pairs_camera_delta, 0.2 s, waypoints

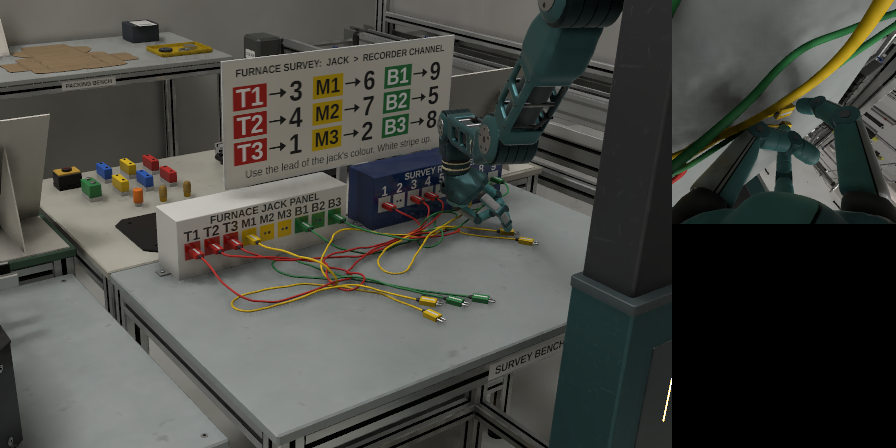R 350 3 1860, 67 70 23, 73 -60 -32, 37, tips 0 30 106, 22 13 153, -22 12 152. Base. Camera 730, 3 -92 -39

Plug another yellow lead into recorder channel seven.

position x=+0 y=+9 z=+4 rotation rx=+0.1 ry=+0.2 rz=+0.2 grip=+1 thumb thumb_x=+0 thumb_y=+0 thumb_z=+0 index index_x=+0 index_y=+0 index_z=+0 middle middle_x=+0 middle_y=+0 middle_z=+0 | base forward=+0 left=+0 turn_left=+0.0
